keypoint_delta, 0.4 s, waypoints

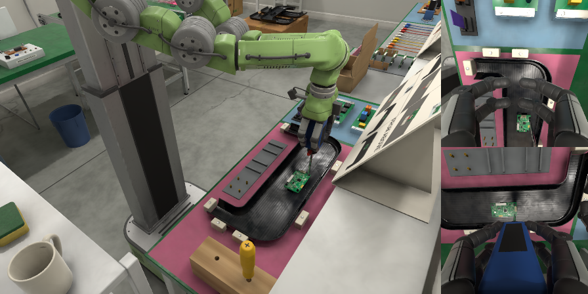R 226 547 669, 0 100 -1, 61 0 79, 35, tips 19 -26 146, 18 25 146, -18 26 146, -18 -25 146. L 280 602 834, 0 100 0, 80 0 -60, 12, tips 18 14 131, 18 -14 131, -18 -14 130, -18 14 130. Base. Camera 1477, -4 64 77, 100 7 0

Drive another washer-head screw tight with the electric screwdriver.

R500510502509500512491500488t500526490i501465485m501463483r501535485 L500501501497499502505499497t500500500i500500500m500500500r500500500 B500500500
